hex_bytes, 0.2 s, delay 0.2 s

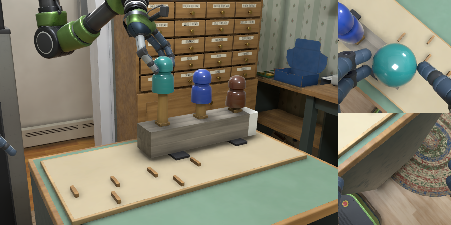R -371 350 702, 56 81 -13, -13 -7 -99, 126, tips 0 -75 146, 12 74 147, -12 74 147. L -18 181 927, 47 86 -21, -42 0 -91, 57, tips 0 38 145, 12 -37 147, -12 -37 147. Base. Camera 433, 0 32 95, 100 -2 0

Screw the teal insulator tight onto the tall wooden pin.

7FC8027FD8008008000008008008008008008008008008008098177F9AB67EF3649F18007BD800800843800800844800800800800
